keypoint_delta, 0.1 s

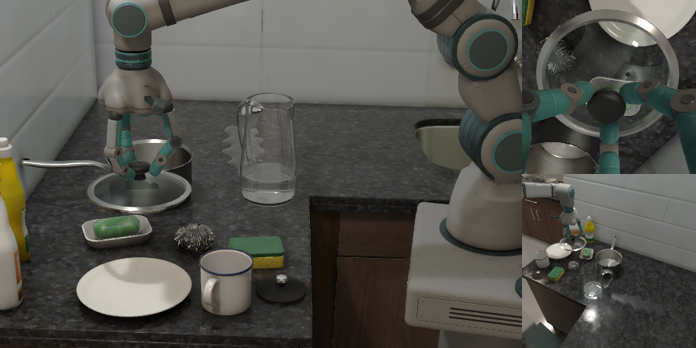R -203 584 1385, 0 100 1, -100 0 2, 33, tips 0 -28 178, 20 11 178, -24 14 178. Camera 763, 1 39 92, 100 -2 0

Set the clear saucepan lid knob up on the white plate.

R502508450487500492517501502t500513494i484491491m517490491
